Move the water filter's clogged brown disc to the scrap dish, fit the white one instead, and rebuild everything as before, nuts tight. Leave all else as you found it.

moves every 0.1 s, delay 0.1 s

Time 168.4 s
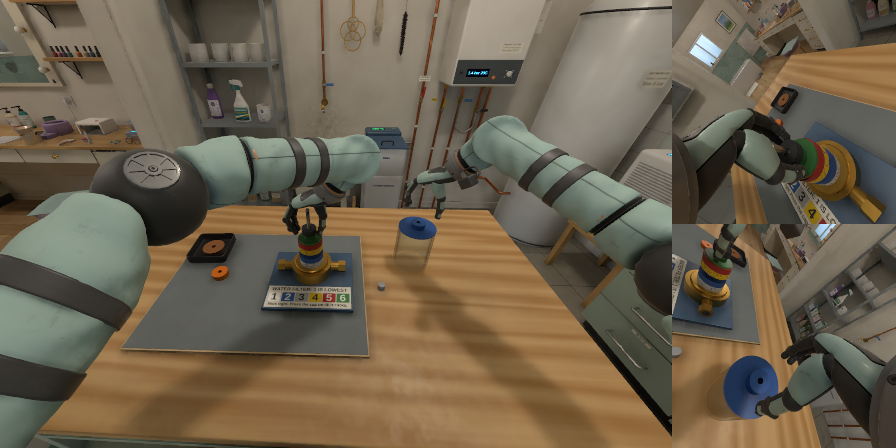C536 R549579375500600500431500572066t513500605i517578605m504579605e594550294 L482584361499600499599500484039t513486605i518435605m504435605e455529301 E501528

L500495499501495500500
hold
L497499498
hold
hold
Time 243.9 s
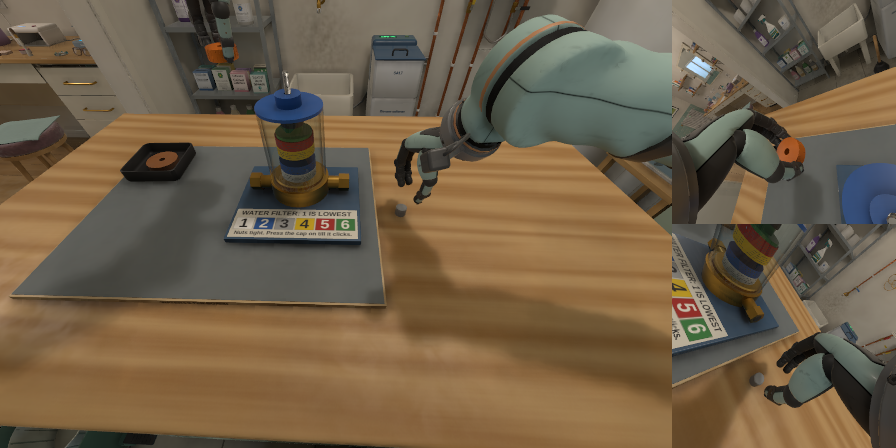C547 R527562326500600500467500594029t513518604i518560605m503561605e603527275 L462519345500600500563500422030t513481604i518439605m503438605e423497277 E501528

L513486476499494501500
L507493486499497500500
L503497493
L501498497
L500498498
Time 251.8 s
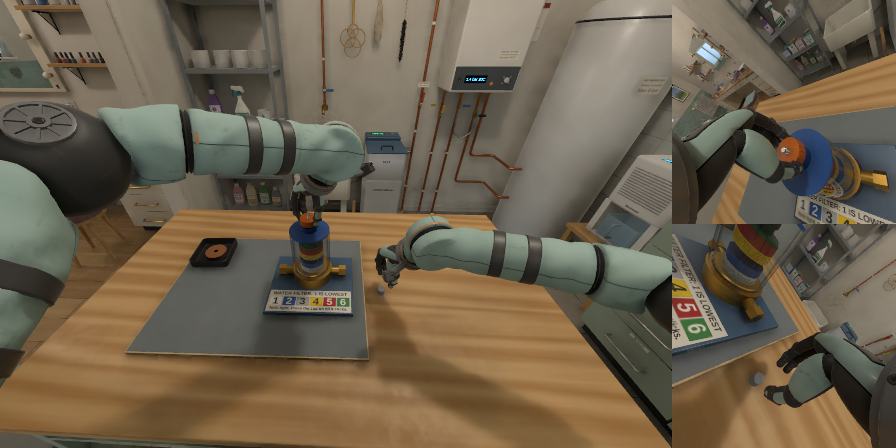C535 R528611353500600500468500595029t513518604i518560605m503561605e598556292 L483575363500600500569500427030t512481604i518439605m503439605e441519300 E501528

L500500498500541499500t502490498i499507498m501503499
L499500497499549499500t503482495i499513497m501507498
L499500497499551500500t504471490i499520494m501511497
L500499497500552500500t504464485i499526491m500513496
L500499497500552499500t503464484i500527491m500513496
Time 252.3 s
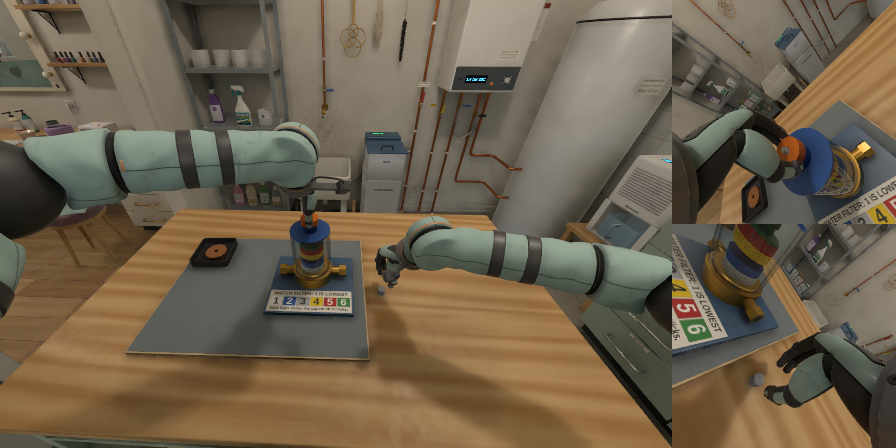C535 R528611353500600500468500595029t513518604i518560605m503561605e599556292 L483576362500600499496499400029t514480604i517439605m503439605e421525299 E501528

R500498498 L500500497500552499500t503466485i501526491m501513496
L500500497500552500500t503470488i500522493m502511496
L500499498500552500500t504477492i496518495m501508498
L500499498500551500500t504484496i497513497m501506499
L500500498499551500500t503489497i498510498m501505499
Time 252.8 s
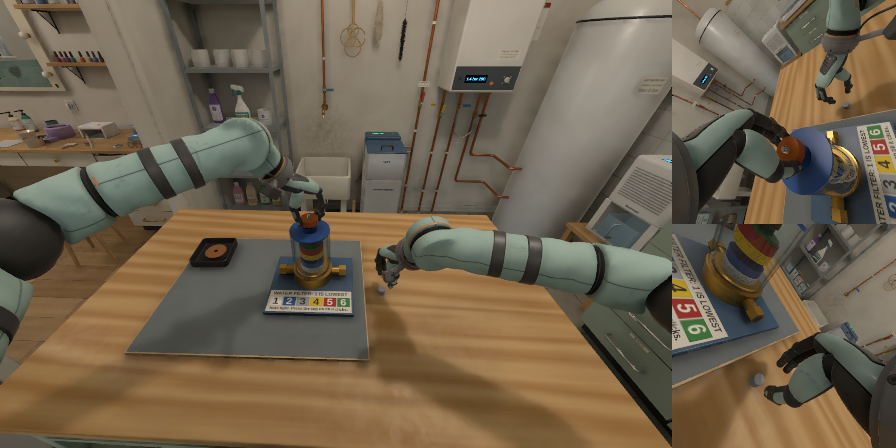C535 R527611352500600500468500595029t513518604i518560605m503561605e599556292 L483576362499600500415499447029t512480604i518438605m503439605e411540299 E501528

L499500498499551499500t502492498i499508498m501504499
L499499498500545499500t502494499i499506499m501503499
L500499498500539500500t501493499i500508499
L499499498500533501500t501485496i500513497m501506498e565494506
L499499497500519501500t502474491i499520494m501509497
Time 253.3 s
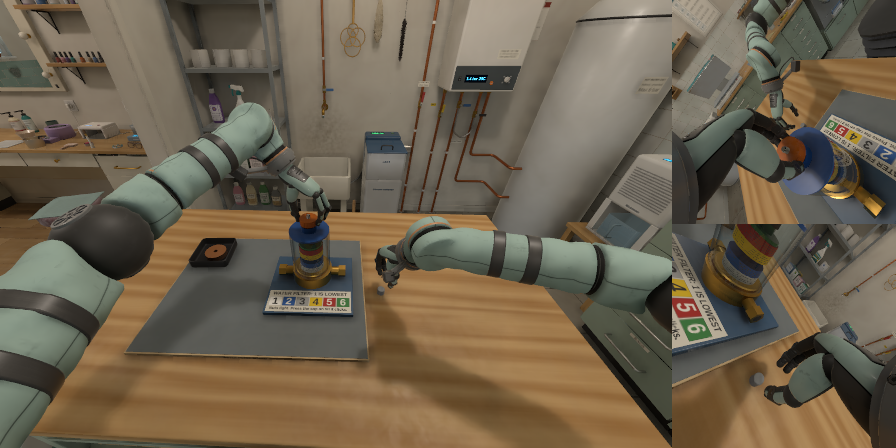C535 R527611352500600500468500595029t513518604i518560605m503561605e598556292 L482575362501600500404501529030t514481604i518438605m503439605e431546305 E501528

L499500496500506501500t502471489i499523493m501510497
hold
Lt502472490i499520494
Lt502480494i499514496m500506498
L500499497500498500500t501494499i500504499m500502499
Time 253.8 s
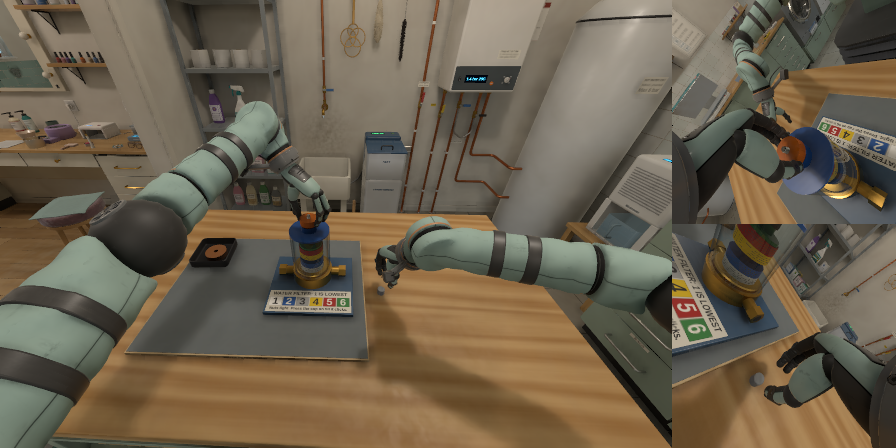C535 R527611352500600500468500595029t513518604i518560605m503561605e598556292 L482576362500600500408500539028t513480604i518439605m503440605e442545306 E501528

L500498497500494500500t501501500i500499500m500499500
L500498497500486500500t500501500e479514500
L500498498501477500500t501501500i500498500m500498500
L499498498501463500500t501501500i500497500m500497500
L499498497500452499500t501505500i500494500m500494500
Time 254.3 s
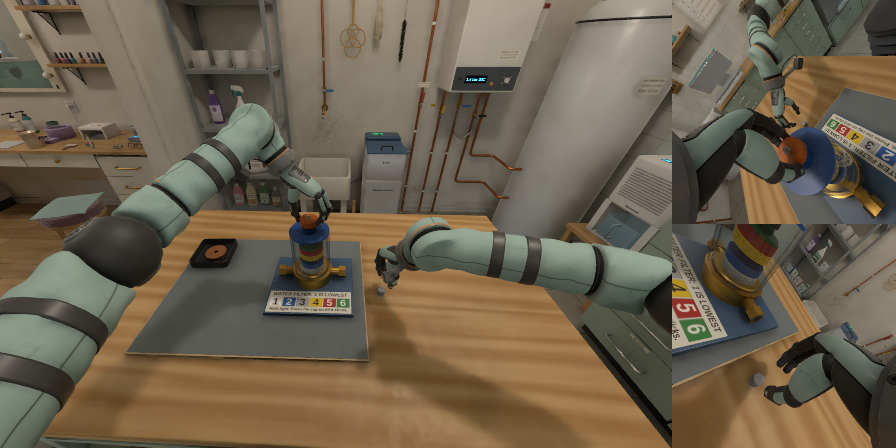C535 R527611353500600500468500595029t513518604i518560605m503561605e598556292 L483576363499600500401499511034t512484605i518437605m503438605e432550306 E501528

L500498497501448499500t501506500
L500498498501447499500t500504500
L500498498500447499500i500500501
L501499499500447499500i500501500
L501499500500447499500i500501500
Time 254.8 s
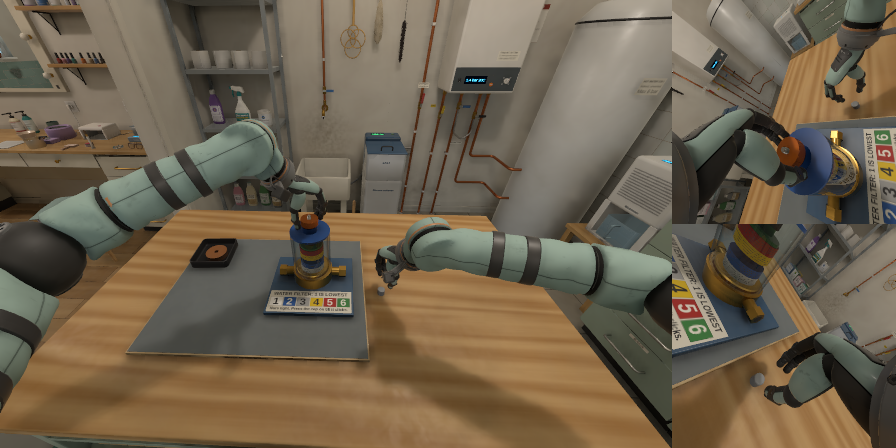C535 R528611353500600500468500595029t513518604i518560605m503561605e599556292 L483576362499600499437499423044t513489605i518432606m503433605e412548301 E501528

L501498499501446499500
L500497499501446500500
L500497499500446500500
L500498499500446500500
L501499499500447501500e553475501
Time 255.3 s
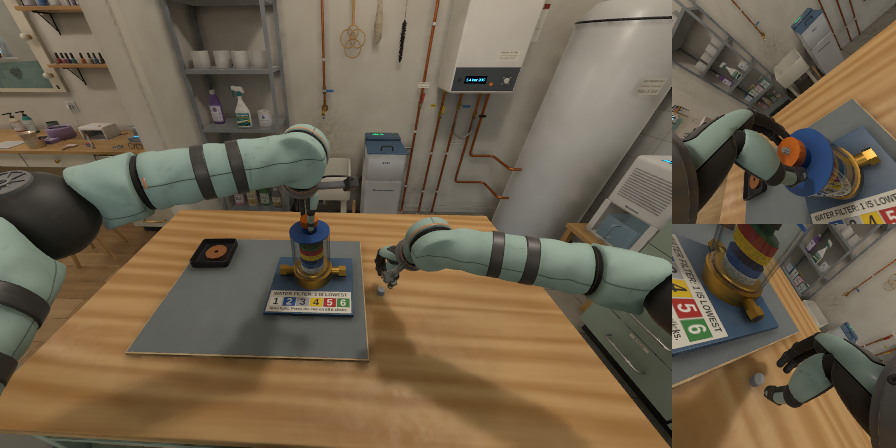C535 R527611353500600500468500595029t513518604i518560605m503561605e598556292 L483576363501600500533499406044t513489605i518433605m503433605e423534303 E501528

L500498499500446501500
L499497499500447501500
L500497498500453500500
L499499497500459500500
L499499497500468501500
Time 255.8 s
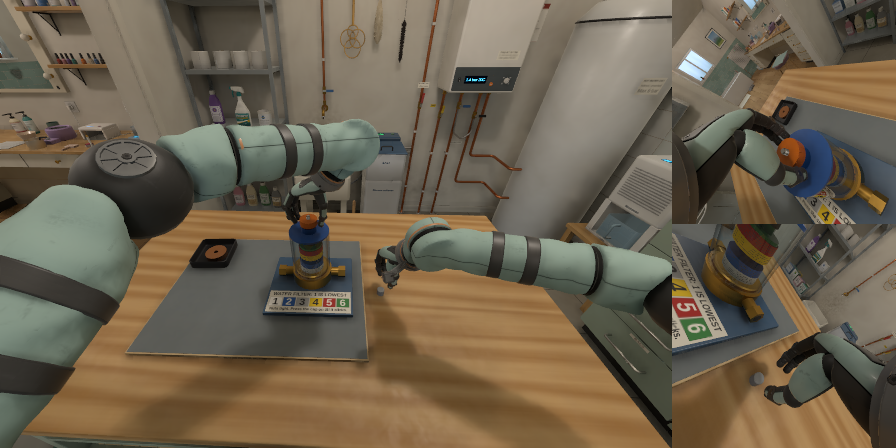C535 R527611353500600500468500595029t513518604i518560605m503561605e598556292 L482576363500600500596500473044t513489605i518433605m503433605e452526302 E501528

L500497498501484500500
hold
L498498497500500500500
L498499498
hold
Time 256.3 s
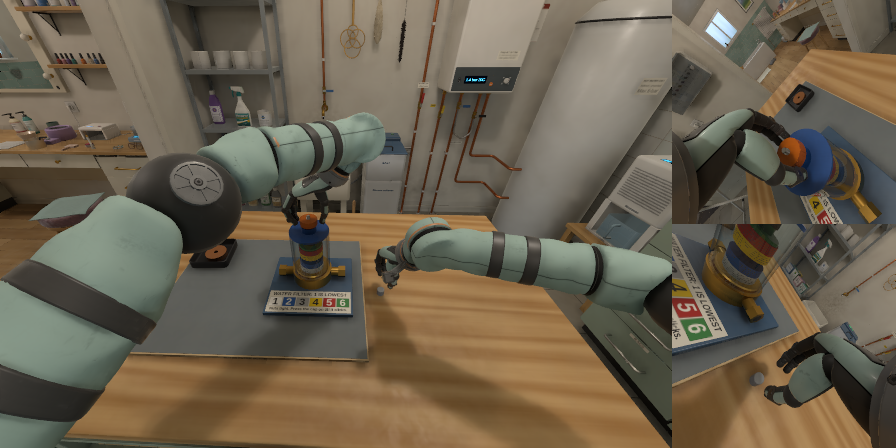C535 R527611353500600500468500595029t513518604i518560605m503561605e598556292 L483576363500600500600500494044t513489605i518433605m503433605e464529299 E501528

hold
Lt500495500i500504500m500504500
Li500505500m500505500
Lt500495500i500505500
Lt500495500i500505500m500504500
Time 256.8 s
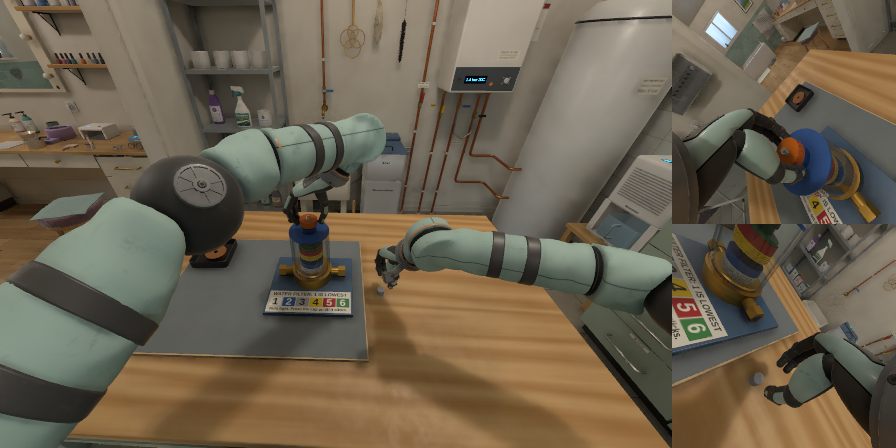C535 R527611353500600500468500595029t513518604i518560605m503561605e598556292 L483576363500600500600500494037t513486605i518437605m503436605e464529299 E501528

Lt500496500m500504500
Lt501488497i499508498m500503499
Lt502474492i499517495m500507498
Lt503467487i499522493m501510497
L498499497500507500500m501510497
L497499497500526500500i499523492m501512496e473476501
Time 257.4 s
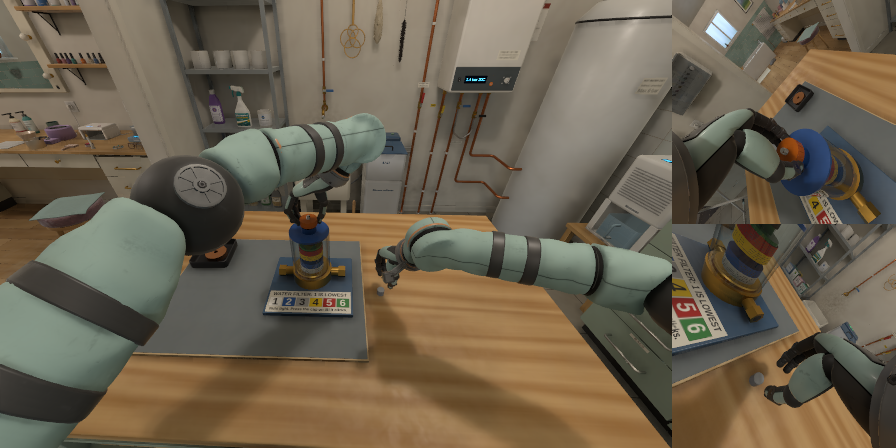C535 R527611353500600500468500595029t513518604i518560605m503561605e598556292 L483576363500600500600500493028t514480604i518440605m503439605e464529299 E501528

L497499497500542500500t502470489i499522493
L497499497500551499500t501471489i500521494m500511497
L498499498499556499500t499474491i500518495m500508498
L499499498499557500500t498481495i499513497m500506499
L499499498500558499500t498487497i499509498m501504499
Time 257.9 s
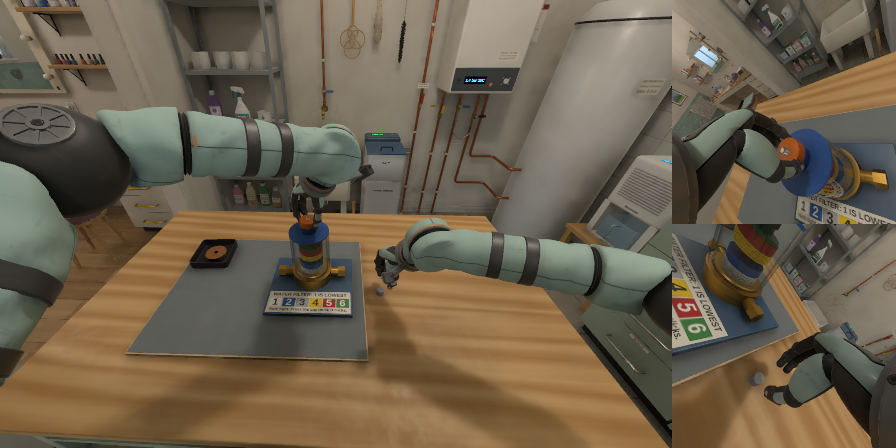C535 R527611353500600500468500595029t513518604i518560605m503561605e598556292 L483576363500600500559500419028t515481604i519440605m503440605e440519300 E501528

L498499498500558499500t498491498i499507498m501503499
L498499498500558500500t498493499i500505499m501502499
L498499498500558500500t498494499
L498499498499557500500t499489498i499508499m500504499
L498499499500557499500t500482495i499513497m500507498
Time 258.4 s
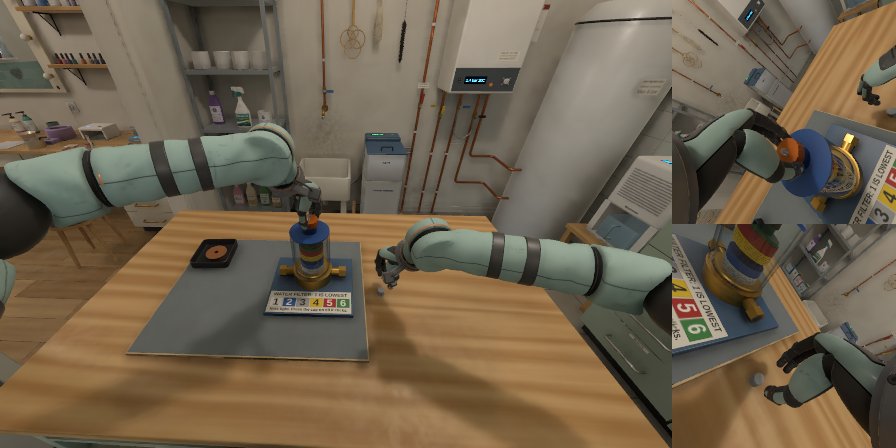C535 R527611353500600500468500595029t513518604i518560605m503561605e598556292 L483576362499600499455499411031t513482605i518439605m504439605e413531299 E501528

L498499500500558499500t501475492i499517495m500509497
L498499500500558500500t501477493
L499499500499557499500t500479494i499514496m500508498
L499499500499548499500t499480494m500507498
L500499500500538499500t498482495i499513497e549505510
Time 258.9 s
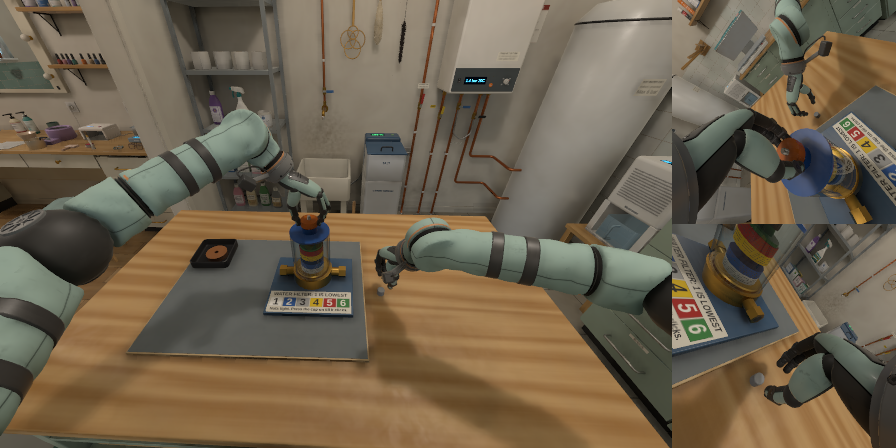C535 R527611353500600500468500595029t513518604i518560605m503561605e598556292 L483576363500600499400500496029t514481604i518440605m503440605e419546304 E501528

L500498500501533500500t498484496i499511498m501505499
L500499499500527501500t497486497i499510498
L500499498500515501500t497487497i499510498m501504499
Lt496490498i499509498
Lt496491498i499507498m500503499
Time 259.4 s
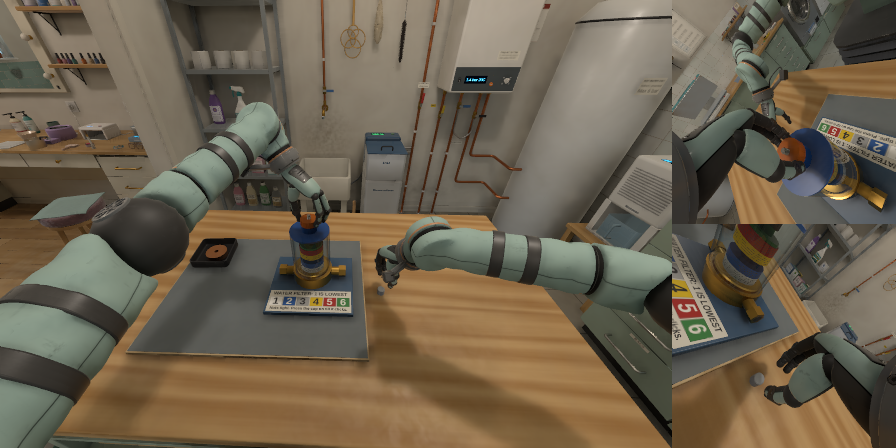C535 R527611353500600500468500595029t513518604i518560605m503561605e598556292 L482576363500600500408500540030t515482605i518440606m504440605e442544307 E501528

Lt496491498i499506498
Lt498495499i500504499m500502499e506503500
L500499498500498500500t500499500i500501500m500501500
L500500498500493500500t500501500i500500501m500499500
L500499498500485500500t500501500i500499500e475516500
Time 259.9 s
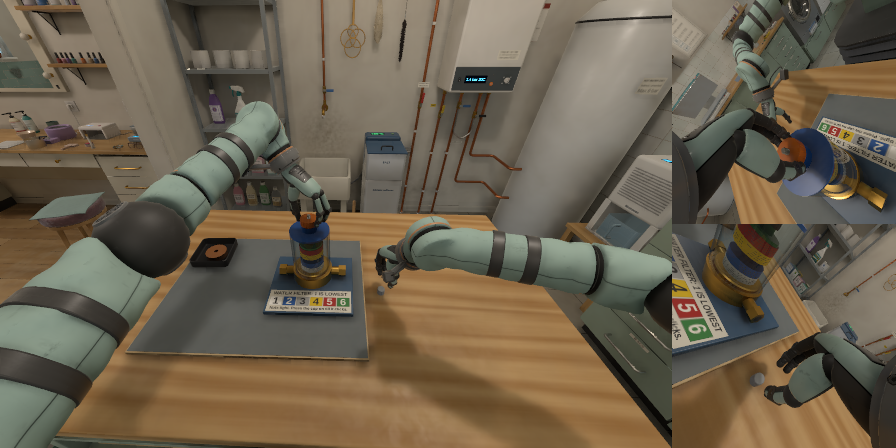C535 R527611353500600500468500595029t513518604i518560605m503561605e598556292 L483576363500600500407500537032t515483605i519439605m504439605e442545306 E501528

L499499498500474500500t500502500i500498500m500498500
L499499498501460500500t500502500i500498500m500497500
L499499498501451499500t499506500i499494500m500494500
L499498497501447499500t499505500
L500498498500446499500t499503500i499497500m500497500
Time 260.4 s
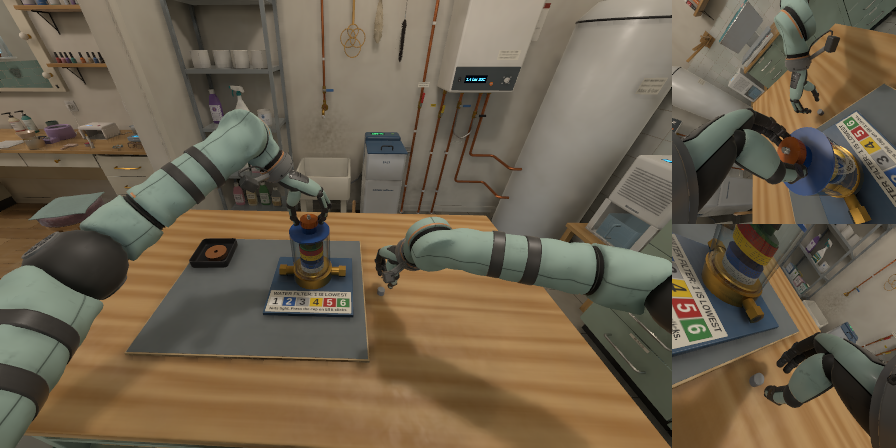C535 R527611352500600500468500595029t513518604i518560605m503561605e599556292 L483576362499600500405499470041t514488605i518434606m504434605e420554304 E501528

L501498498500447498500
L501499499500447499500t499500500
L501499499500446499500
L501498499501446499500
L501498499501446500500
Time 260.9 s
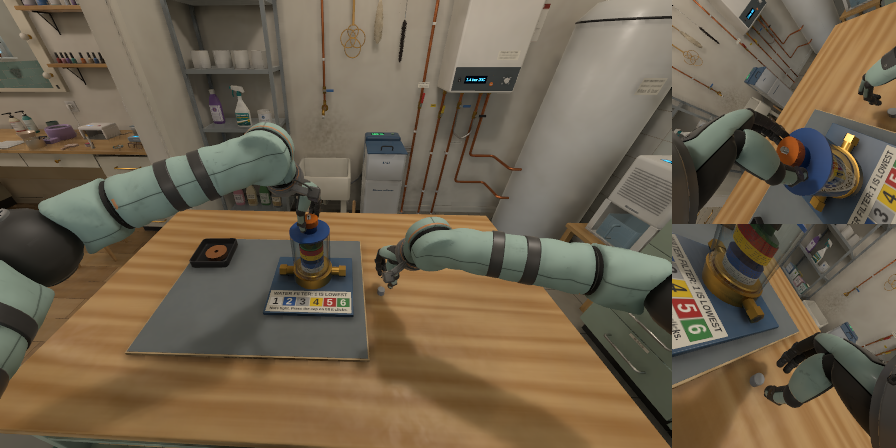C535 R527611353500600500468500595029t513518604i518560605m503561605e598556292 L483576362500600499476499403045t513489605i518432606m504432605e413544301 E501528

L500498499500446500500
L500498499500446500500
L500498499500446501500e554474501
L500498499500446501500
L499497499500449501500
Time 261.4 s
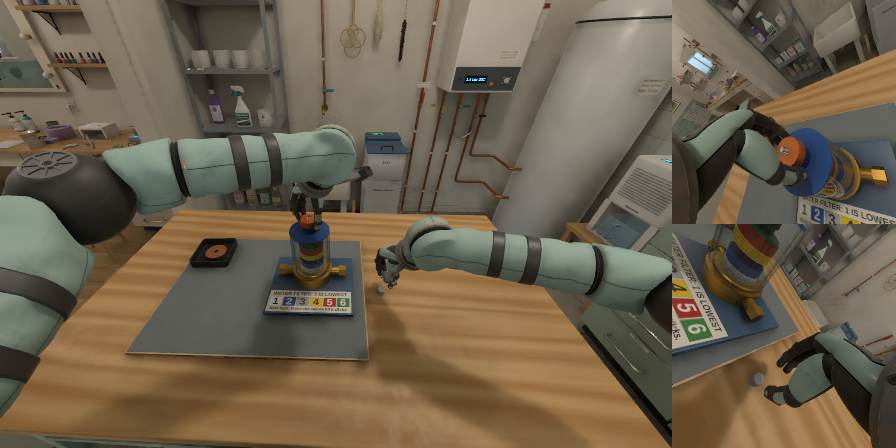C535 R527611353500600500468500595029t513518604i518560605m503561605e598556292 L483576363500600500570500429045t513489605i518432606m504432605e434530303 E501528

L499498498500455500500
L499500497499460500500e556507492
L499498498500470500500
L501495498502486500500
hold
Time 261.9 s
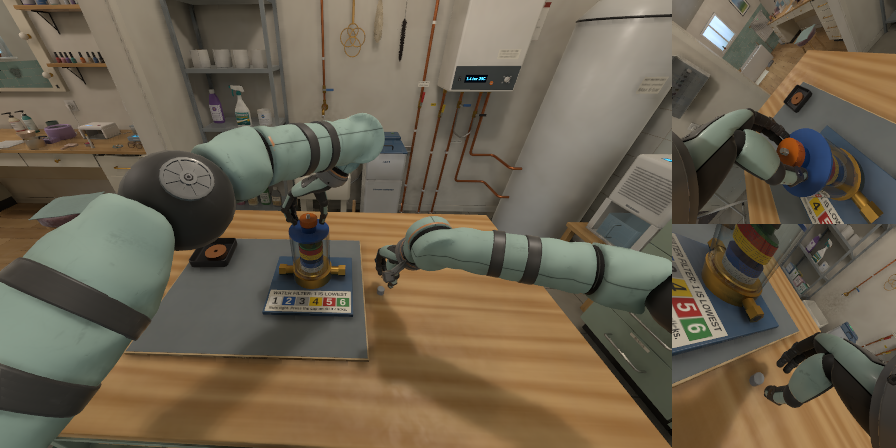C535 R527611352500600500468500595029t513518604i518560605m503561605e598556292 L483576363500600500600500494045t513489605i518432606m504432605e462528299 E501528

hold
hold
L498499499
Lt500498500i500502500m500502500
Lt500495500i500505500m500505500
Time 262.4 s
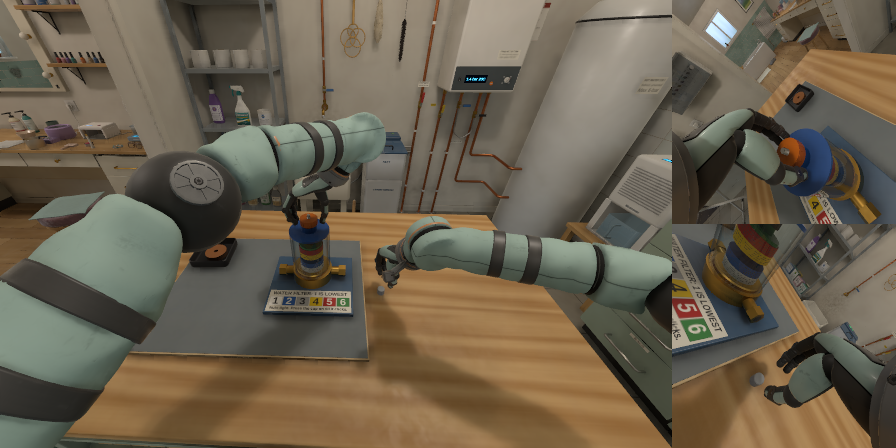C535 R527611352500600500468500595029t513518604i518560605m503561605e598556292 L483576363500600500600500494045t513489605i518432606m504432605e464528299 E501528

Li500506500
Lt500495499i500506499m500505500
Lt499495499i500505499m500504500
Lt500498499m500501499
Lt501481495i500514496m500506498
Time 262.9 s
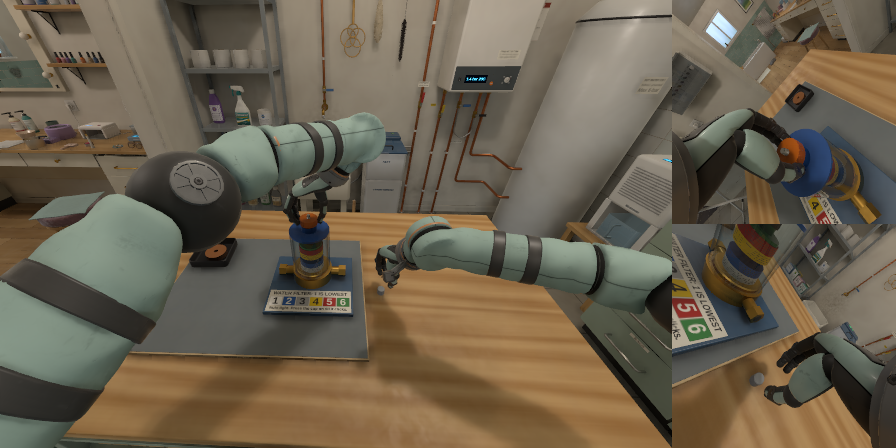C535 R527611352500600500468500595029t513518604i518560605m503561605e598556292 L483576363500600500600500494033t513484604i518438605m504438605e464528299 E501528

Lt504464486i499525491m500512496
L499498497500502500500t506456477i499532486m500516494
L498498498500519500500
L498498498499538500500t505458478m501516494e461474501
L498498498499550500500t504462482i499529489m501514495
L498499498500555499500t502468487i499524492m500511497
